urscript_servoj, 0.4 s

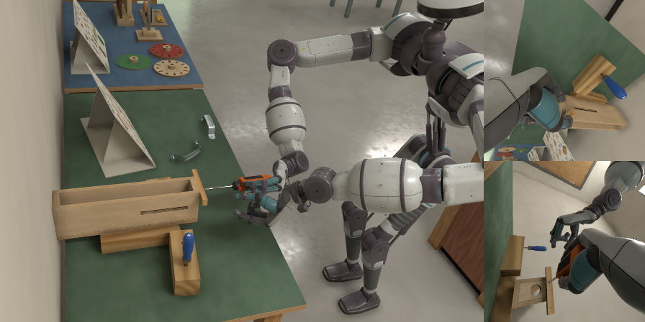R joints 100 15 -120 96 -51 -68 69, 769 192 964, 100 6 -6, -2 87 49, 36, tips 16 30 152, 29 84 155, 6 88 154. L joints 122 63 -121 102 -102 19 21, 836 319 1006, 88 -48 -8, 11 3 99, 23, tips 21 -28 153, 22 -88 155, 9 -54 93. Torso joints 486. Base. Camera 1193 1219 1888, -29 -75 -60, -96 26 13
servoj([1.7493, 0.2608, -2.0990, 1.6792, -0.8848, -1.1881, 1.1978]) # right
rq_move(178) # right
set_thumb([0.016, 0.030, 0.152]) # right
set_index([0.029, 0.084, 0.155]) # right
set_middle([0.006, 0.088, 0.154]) # right
servoj([2.1249, 1.1056, -2.1141, 1.7750, -1.7852, 0.3369, 0.3599]) # left
rq_move(206) # left
set_thumb([0.021, -0.028, 0.153]) # left
set_index([0.022, -0.088, 0.155]) # left
set_middle([0.009, -0.054, 0.093]) # left
set_torso([0.486])
set_base([0.000, 0.000, 0.0000])

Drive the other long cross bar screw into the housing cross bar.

servoj([1.7449, 0.2616, -2.0943, 1.6529, -0.8913, -1.1683, 1.2164]) # right
rq_move(211) # right
set_thumb([0.021, 0.067, 0.140]) # right
set_index([0.030, 0.059, 0.146]) # right
set_middle([0.007, 0.073, 0.149]) # right
servoj([2.1230, 1.1016, -2.1149, 1.7694, -1.7786, 0.3352, 0.3547]) # left
set_thumb([0.022, -0.028, 0.153]) # left
set_index([0.022, -0.088, 0.154]) # left
set_base([0.000, 0.000, 0.0002])
